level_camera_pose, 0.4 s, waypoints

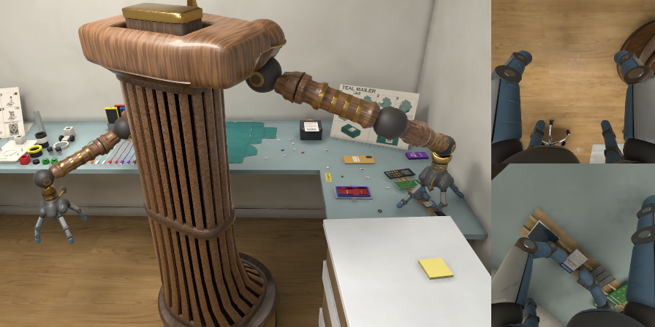R 746 1071 1380, 0 100 0, -19 0 98, 37, tips 0 -28 163, 144 0 159, 0 28 163, -144 0 159. L -909 1203 1449, 0 100 0, 75 0 66, 195, tips 0 110 179, 110 0 179, 0 -110 179, -110 0 179. Base. Camera 1866, -2 52 85, 100 4 0
R686768595500600500481500598037t500500500i500500500m500500500r500500500 L273801612500600500575500566195t500500500i500500500m500500500r500500500 B500500500

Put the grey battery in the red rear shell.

R686769595500600500481500598036t500503500i503500498m500498500r497500498
